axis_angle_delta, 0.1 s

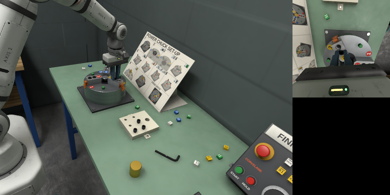R 577 157 994, 0 0 -100, -100 -5 0, 15. Base. Camera 146 -556 1474, 55 60 -58, 79 -61 12

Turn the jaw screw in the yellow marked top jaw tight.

position: -0.2 0.0 -0.1; rotation: 0.00 0.00 -1.00 7.1; gripper: 0.0
base: 0.0 0.0 0.0
